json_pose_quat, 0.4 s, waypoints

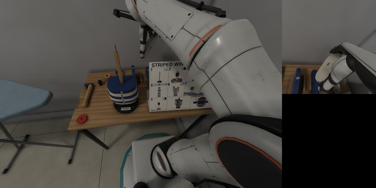R 596 31 287, 26 -4 -97, 83 -50 24, 136, tips 22 -12 175, 31 158 173, 5 158 176, -21 179 160, -45 151 144. Base. Camera 17 147 538, 64 -8 -76, -13 -99 0
{"arm": {"position": [0.596, 0.031, 0.287], "rotation": [0.083, 0.861, 0.491, 0.102], "gripper": 0.136, "thumb": [0.022, -0.012, 0.175], "index": [0.031, 0.158, 0.173], "middle": [0.005, 0.158, 0.176], "ring": [-0.021, 0.179, 0.160], "little": [-0.045, 0.151, 0.144]}, "base": [0.000, 0.000, 0.000]}

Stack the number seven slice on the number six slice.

{"arm": {"position": [0.571, 0.110, 0.358], "rotation": [0.098, 0.890, 0.364, 0.256], "gripper": 0.133, "thumb": [0.021, 0.007, 0.178], "middle": [0.006, 0.137, 0.179], "ring": [-0.022, 0.179, 0.161], "little": [-0.047, 0.155, 0.141]}}
